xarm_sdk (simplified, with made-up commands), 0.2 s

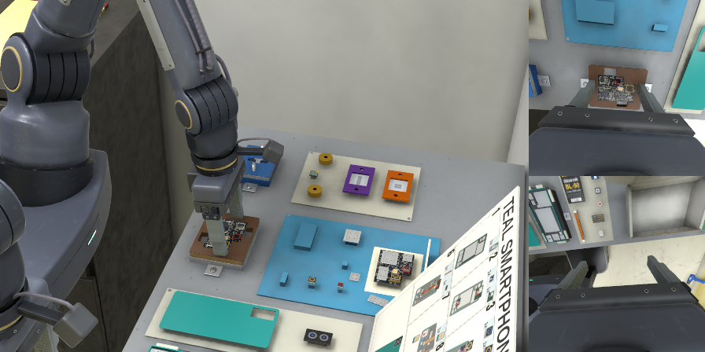R 347 -394 229, 0 0 -100, 0 -100 0, 110. L 382 118 31, 11 0 -99, 3 -100 0, 79. Base. Camera 711 -809 879, -22 76 -60, 96 28 0
right.set_servo_cartesian([347.5, -394.2, 229.2, -179.9, 0.1, 0.0])
right.set_gripper_position(850)
left.set_servo_cartesian([381.9, 118.4, 31.4, 180.0, -6.4, 1.8])
left.set_gripper_position(611)
base.move(0.0, 0.0, 0.0)

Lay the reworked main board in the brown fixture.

right.set_servo_cartesian([347.4, -394.3, 229.3, -179.9, 0.0, 0.0])
left.set_servo_cartesian([381.6, 118.5, 33.0, 179.9, -6.3, 1.9])
left.set_gripper_position(612)
base.move(-0.1, 0.0, 0.0)
